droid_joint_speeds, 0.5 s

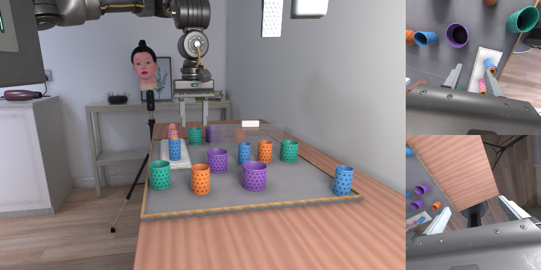R joints 124 11 -118 82 -74 36 158, 574 -136 1135, 0 0 -100, 0 -100 0, 110. L joints 106 47 -119 120 -70 1 82, 446 326 936, 0 0 -100, -98 -22 0, 50. Torso joints 755. Camera 517 -375 1094, -6 96 -27, 100 6 -1

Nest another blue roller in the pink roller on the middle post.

[0.01, 0.00, 0.00, 0.00, 0.00, 0.01, 0.00, 0.00, -0.14, -0.35, -0.02, -0.97, 0.08, 0.27, -0.56, 0.54, -0.003]
